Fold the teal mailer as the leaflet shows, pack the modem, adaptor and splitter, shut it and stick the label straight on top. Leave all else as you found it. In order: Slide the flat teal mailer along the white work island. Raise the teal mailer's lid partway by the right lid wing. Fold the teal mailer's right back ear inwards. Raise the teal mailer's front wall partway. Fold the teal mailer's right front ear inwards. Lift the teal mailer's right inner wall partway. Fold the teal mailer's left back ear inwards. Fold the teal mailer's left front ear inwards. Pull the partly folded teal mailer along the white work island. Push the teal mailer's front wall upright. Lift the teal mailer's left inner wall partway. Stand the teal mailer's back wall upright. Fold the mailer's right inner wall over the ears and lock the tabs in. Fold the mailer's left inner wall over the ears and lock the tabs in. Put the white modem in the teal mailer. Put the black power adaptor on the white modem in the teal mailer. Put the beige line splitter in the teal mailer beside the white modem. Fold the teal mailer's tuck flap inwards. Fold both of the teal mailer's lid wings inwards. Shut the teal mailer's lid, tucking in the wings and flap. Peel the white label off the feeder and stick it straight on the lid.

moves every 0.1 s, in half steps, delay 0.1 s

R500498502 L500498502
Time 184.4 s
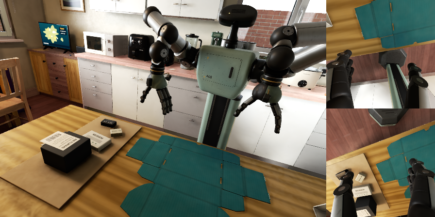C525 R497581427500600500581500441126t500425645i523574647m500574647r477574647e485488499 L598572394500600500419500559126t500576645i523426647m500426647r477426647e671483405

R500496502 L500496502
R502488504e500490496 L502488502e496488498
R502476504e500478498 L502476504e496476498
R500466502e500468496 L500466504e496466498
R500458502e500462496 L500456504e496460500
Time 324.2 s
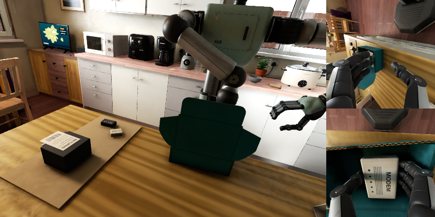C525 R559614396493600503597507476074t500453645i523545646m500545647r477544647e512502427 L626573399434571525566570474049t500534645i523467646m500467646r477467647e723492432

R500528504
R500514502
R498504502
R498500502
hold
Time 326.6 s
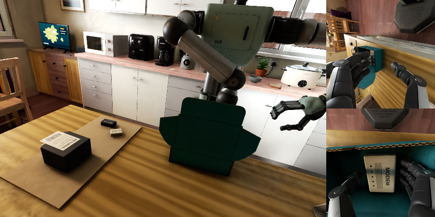C525 R560608396492600502597508476089t500447645i523553646m500553646r477553646e510497427 L626573399434571525566571474049t500534645i523467646m500467646r477467647e723492432

R499434508e498446498 Le497496494
R500464504e504464496
R500490502e504492496
R500498502e504500498
hold
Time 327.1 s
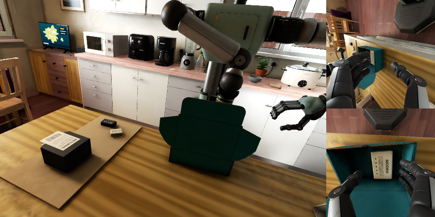C525 R560596397492600502597508476088t500446645i523552646m500552646r477553646e509489427 L627573399434571525566571474049t500534645i523467646m500467646r477467647e723492432

R496498504i500498500m500498500r500498500
R485498509500494500500t500504500i500494500m500494500r500494500
R467494513500488498500t500508500r500491500
R440492522500480498500t500510500i500494500m500494500r500495500
R415490530500472498500i500494500m500495500r500495500
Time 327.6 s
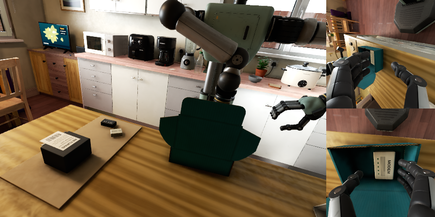C525 R555595399493600502598507482079t500451645i523547646m500547646r477546646e502487430 L627573399434571525566571474049t500534645i523467646m500467646r477467647e723491432

R402488535500468498500t500500499m500495500r500496500
R398488537502466498500t500499500e421468545
R396486536502464500500t500501500e423468551
R396486536500464500500t500499500e422472559
R396486536500466498500t500505500i500497500m500497500r500497500
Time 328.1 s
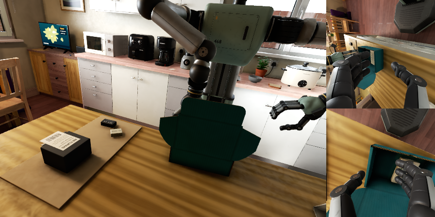C525 R528592408494600501599506514070t500454645i523542646m500542646r477542646e479479444 L626573399434571525566571474049t500534645i523467646m500467646r477467647e723492432

R396488538502466498500t500501500i500499500m500499500r500499500
R396492540502464498500t500503500i500499500m500499500r500499500e426502579
R398494540502464498500t500501500i500501500m500501500r500501500e430512586
R398498542500464500500e435520590
R397500544500464500500e443516593
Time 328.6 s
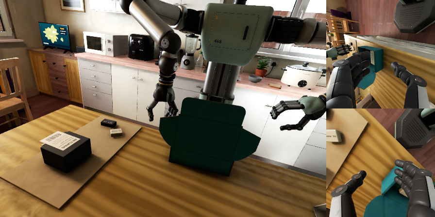C525 R500590418496600500589503546067t500456645i523541646m500541646r477541646e459479467 L626573399434571525566571474049t500534645i523467646m500467646r477467647e723492432

R399502549502464500500e451518594
R401502547500464498500e461522593
R399502547500464498500e470512588
R399502547500464500500e478506578
R399502545502464500500e480516579
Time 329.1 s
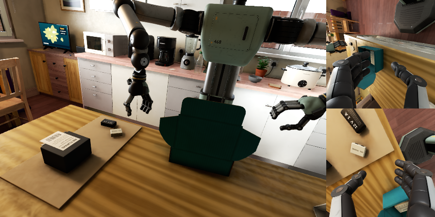C525 R473591431498600499569502573067t500456645i523542646m500541646r477541646e449483493 L626573399434571525566571474049t500534645i523467646m500467646r477467647e723492432

R399504547502464500500
R401506545502464500500
R410510538500464498500
R428522521500466498500
R445536505500470500500e499520490
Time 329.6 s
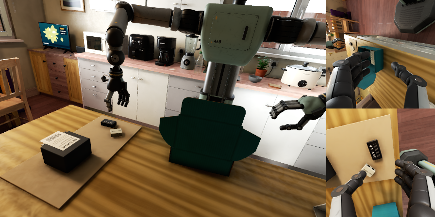C525 R446593442500600500541500591067t500456645i523542646m500541646r477541646e447487507 L626573399434571525566570474049t500534645i523467646m500467646r477467647e723492432

R469536491500476500500
R485530487500484500500
R497514492
R502504500500498502500
hold
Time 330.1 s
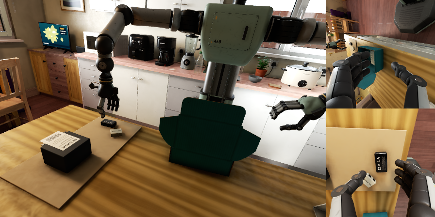C525 R440601440501600501526499597067t500456645i523542646m500541646r477541646e447490503 L626573399434571525566570474049t500534645i523467646m500467646r477467647e723492432

hold
hold
hold
R502510502t500503500i500496500m500496500r500496500
R502524504500502500500t500505500i500495500
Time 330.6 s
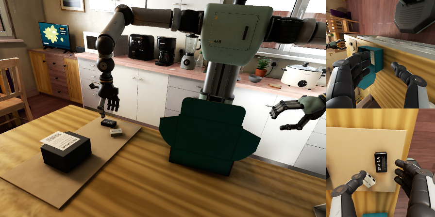C525 R440601440500600500525500597067t500456645i523542646m500541646r477541646e447490502 L626573399434571525566570474049t500534645i523467646m500467646r477467647e723492432

R499540506t500503500i500498500m500498500r500498500
R499552506500502500500t500514498i500494499m500493499r500493499
R500550504t500502500i500499500m500498500r500499500
R502542502t500508499i500495500m500495500r500495500
R502530502t500496501i500501501m500502501r500502501
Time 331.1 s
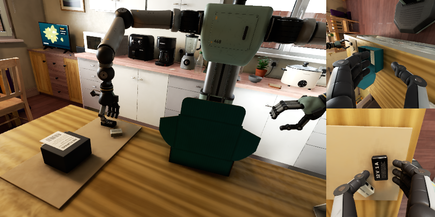C525 R440613441500600501527499596053t500465644i523536646m500535646r477535646e448495498 L626573399434571525566570474049t500534645i523467646m500467646r477467647e723492432

R502518502
R500508500r500502500
Rt500498500m500501500
hold
hold
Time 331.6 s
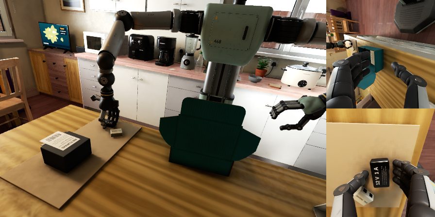C525 R440617441500600501527499596057t500462645i523536647m500537647r477537647e448497497 L626573399434571525566570474049t500534645i523467646m500467646r477467647e723492432

hold
hold
hold
R502496504
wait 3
Rt500504500i500496500m500496500r500497500
Rt500507500i500493500m500493500r500493500
Rt500510500i500490500m500490500r500490500
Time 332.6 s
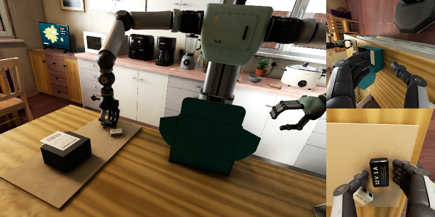C525 R440617442500600501527499596054t500463645i523535647m500535647r477535647e448496497 L626573399434571525566570474049t500534645i523467646m500467646r477467647e723492432

Rt500511500i500489500m500489500r500489500
Rt500512500i500488500m500488500r500488500
Rt500503499i500498499m500498499r500499499
Rt500510496i500496498m500497498r500497498
Rt500519493i500492497m500493497r500493497
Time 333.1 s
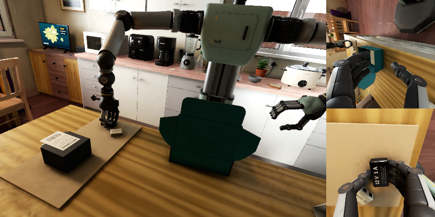C525 R440617442500600501527499596037t500471646i523525647m500525647r477526647e448496497 L626573399434571525566570474049t500534645i523467646m500467646r477467647e723492432

Rt500521492i500490497m500490497r500490497
Rt500521493i500488497m500488497r500489498
hold
hold
R500488500
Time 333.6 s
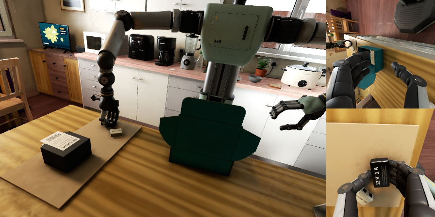C525 R440617442500600501527499596034t500473644i523525647m500525646r477526646e448496497 L626573399434571525566570474049t500534645i523467646m500467646r477467647e723492432

R502476500
R506458503
R514442503
R528432499e496470518
R549430495e497468510
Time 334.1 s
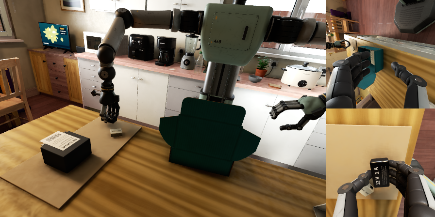C525 R442607441500600500527500596034t500473644i523525647m500525646r477526647e447491502 L626573399434571525566570474049t500534645i523467646m500467646r477467647e723492432

R570446485
R587462472
R594476465
R598480459
R600484459500498500500
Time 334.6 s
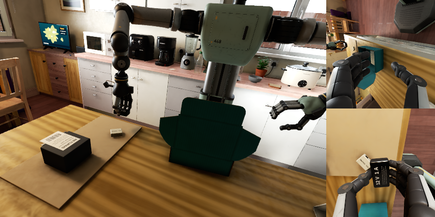C525 R463596434500600500527500596034t500473644i523525647m500525646r477526647e448488495 L626573399434571525566570474049t500534645i523467646m500467646r477467647e723492432

R602484460
R600484461e524492422 Le498500498
R600484461500500498500e530488418
R602484460r500488497
R600486461
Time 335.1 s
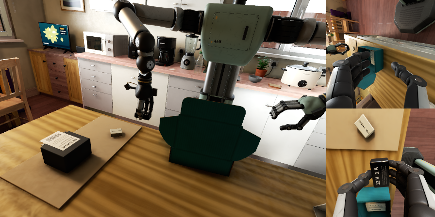C525 R491592422500600500526500597034t500473644i523525647m500525646r477526647e455486474 L626573399434571525566570474049t500534645i523467646m500467646r477467647e723491432

R602490462500498498500
R600492463
R602498465
R602502467e564504422
R602502467
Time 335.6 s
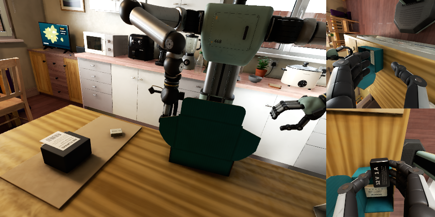C525 R519590411501600501525499597034t500473644i523525647m500525646r477525646e470488452 L626573399434571525566570474049t500534645i523467646m500467646r477467647e723491432

R600500467498498500500
R600502467
R600502467
R596506467
R583516470
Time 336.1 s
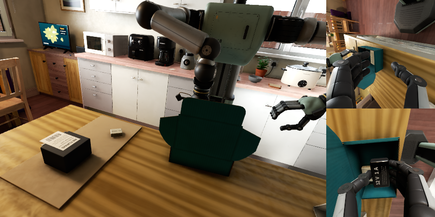C525 R547591401500600500524500597034t500473644i523525647m500525646r477525646e491491435 L626573399434571525566571474049t500534645i523467646m500467646r477467647e723491432

R561532472
R532548477
R511562485
R499566494
R498552500
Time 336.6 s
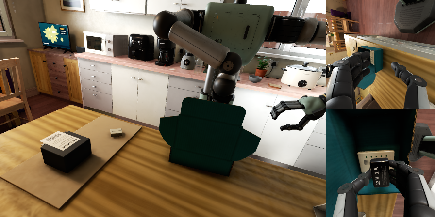C525 R558604394500600500524500597034t500473644i523525647m500525646r477525646e503501430 L626573399434571525566571474049t500534645i523467646m500467646r477467647e723491432

R498536502e512518497
R500520502
R500510502500500500500
hold
hold
